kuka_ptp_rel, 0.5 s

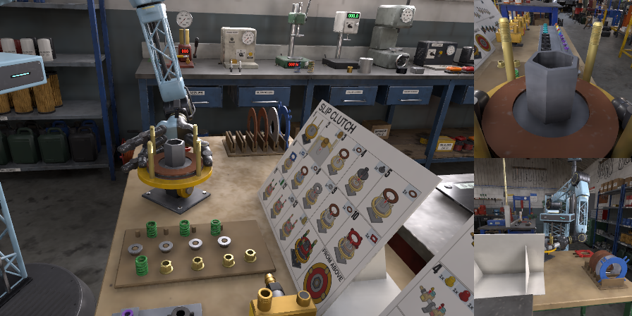R joints -46 65 -8 104 -66 76 -103, 631 134 941, 38 -90 -20, -92 -39 0, 139, tips 0 -84 175, 30 126 156, 0 78 178, -30 126 156. Torso joints 622. Base. Camera 991 -570 1308, -24 88 -41, 96 28 4

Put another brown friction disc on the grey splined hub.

PTP_REL {A1 -0.40, A2 -0.24, A3 0.28, A4 -0.05, A5 0.46, A6 0.47, A7 -0.14}
GRIP(152.3)
SET_thumb({thumb_x 0.0, thumb_y -7.2, thumb_z 0.7})
SET_index({index_x 0.0, index_y 2.4, index_z -1.2})
SET_middle({middle_x 0.0, middle_y 9.9, middle_z -0.1})
